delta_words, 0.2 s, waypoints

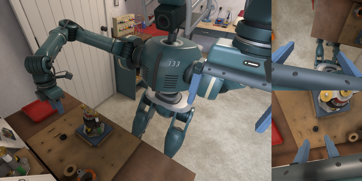R -328 438 434, 0 100 0, 82 0 -57, 38. L 170 192 192, 0 100 0, -82 0 57, 110. Base. Camera 640, 1 61 79, 100 -1 0

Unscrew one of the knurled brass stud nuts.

R right 45 up 7 away 27 cw 51 L right 0 B499500500
